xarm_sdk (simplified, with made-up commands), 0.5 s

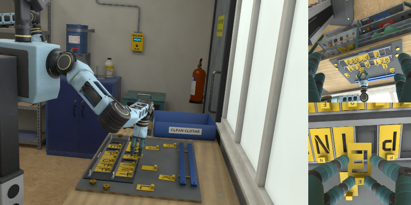R 331 -409 78, -5 9 -99, 94 33 -2, 30, tips 19 -23 131, 19 23 131, -19 13 129, -19 -14 129. L 302 140 444, -1 -34 -94, 100 0 -1, 112, tips 19 66 131, 19 -66 131, -19 -66 131, -19 66 131. Base. Camera -900 -1044 652, 88 41 -23, 43 -90 7
right.set_servo_cartesian([331.4, -409.2, 78.2, -179.0, -5.7, 109.4])
right.set_gripper_position(229)
right.move_thumb(18.6, -23.3, 131.3)
right.move_index(18.6, 23.0, 131.2)
right.move_middle(-18.6, 13.5, 129.1)
right.move_ring(-18.6, -13.8, 129.0)
left.set_servo_cartesian([301.8, 139.5, 444.5, -179.7, 19.9, 89.9])
left.set_gripper_position(850)
left.move_thumb(18.6, 66.1, 131.0)
left.move_index(18.6, -66.1, 131.1)
left.move_middle(-18.6, -66.1, 131.0)
left.move_ring(-18.6, 66.1, 131.0)
base.move(0.0, 0.0, 0.0)

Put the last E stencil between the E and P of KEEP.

right.set_servo_cartesian([398.3, -264.6, 71.8, -180.0, -6.2, 110.9])
right.set_gripper_position(230)
right.move_thumb(18.6, -23.6, 131.3)
right.move_index(18.6, 23.4, 131.3)
right.move_middle(-18.6, 1.3, 124.3)
right.move_ring(-18.6, -1.6, 124.2)
left.set_servo_cartesian([301.7, 139.9, 444.5, -179.5, 20.0, 89.9])
base.move(0.1, 0.0, 0.0)
